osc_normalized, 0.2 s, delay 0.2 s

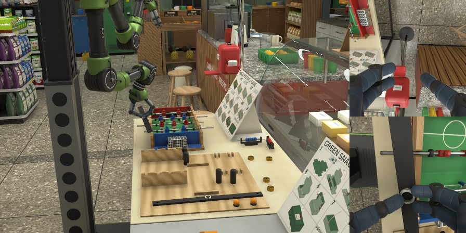R 233 55 928, 19 2 -98, 98 11 19, 9, tips 0 -14 129, 12 13 130, -12 13 130. L 347 669 1304, 34 -3 -94, 6 100 -1, 35, tips 0 27 145, 12 -26 147, -12 -26 146. Base. Camera 251 -1919 1559, 6 95 -31, 100 -8 -4

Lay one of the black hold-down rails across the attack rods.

[0.059, 0.163, -0.023, -0.014, 0.090, -0.017, 1.00, 0.000, 0.000, 0.000, 0.000, 0.000, 0.000, 0.000, 0.000, 0.000, 0.000, 0.000, 0.000, 0.000, 0.000, 0.000, 0.44, 0.000, 0.000, 0.000, 0.000, 0.000, 0.000, 0.000, 0.000, 0.000, 0.000, 0.000, 0.000]
